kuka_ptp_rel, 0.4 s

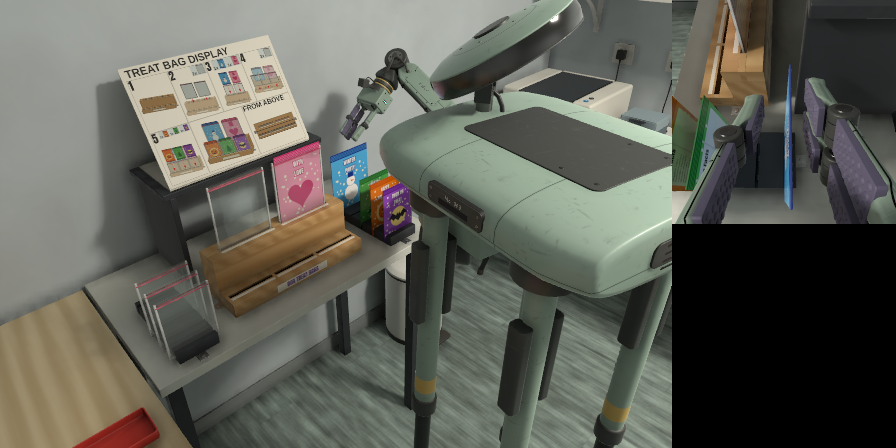R joints 51 95 -63 59 -45 110 -73, 765 -67 264, -17 75 -64, 98 21 0, 30. Torso joints 610. Base. Camera -517 619 862, 77 -37 -53, -46 -88 -6

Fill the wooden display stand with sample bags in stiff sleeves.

PTP_REL {A1 0.01, A2 -0.67, A3 -0.35, A4 0.05, A5 -0.53, A6 -0.24, A7 -0.60}
